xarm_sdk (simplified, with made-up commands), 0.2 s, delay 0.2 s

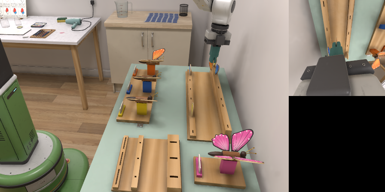R 903 47 181, -7 -7 -99, -100 -5 8, 2. Base. Camera 630 -910 638, -2 83 -56, 100 2 -2
arm.set_servo_cartesian([902.6, 47.0, 180.7, 175.6, -4.1, -87.0])
arm.set_gripper_position(15)
base.move(0.0, 0.0, 0.0)

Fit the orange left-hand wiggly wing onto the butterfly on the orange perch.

arm.set_servo_cartesian([850.9, 94.9, 207.3, 167.1, -8.4, -72.6])
arm.set_gripper_position(0)
